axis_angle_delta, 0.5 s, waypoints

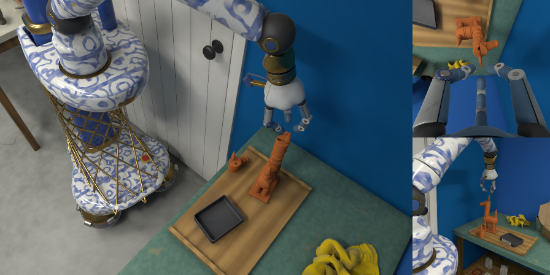R 658 258 285, 27 19 -94, 21 95 25, 24, tips 0 -21 147, 17 10 147, -18 10 147. Camera 899 -218 883, -44 39 -80, 62 78 4

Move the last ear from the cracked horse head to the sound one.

position: 0.5 0.3 -0.3; rotation: -0.28 -0.17 0.94 5.2; gripper: 2.5; thumb: 0.0 0.0 0.0; index: 0.0 0.0 0.0; middle: 0.1 0.0 0.0
